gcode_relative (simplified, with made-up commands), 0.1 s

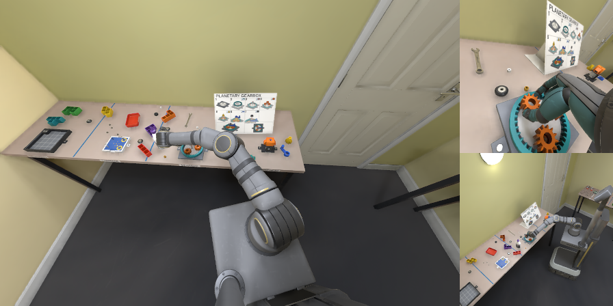R 594 240 47, 38 10 -92, 29 -96 2, 18, tips 13 18 104, 13 58 105, 5 38 53. Base. Camera 10 143 716, 55 -13 -82, -23 -97 0

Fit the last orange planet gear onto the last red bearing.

G91 G1 X-0.1 Y-0.1 Z-3.2 A0.0 B0.0 C0.0 S2.4
M100 (thumb) -0.5 -1.2 0.1
M100 (index) -1.0 1.5 0.9
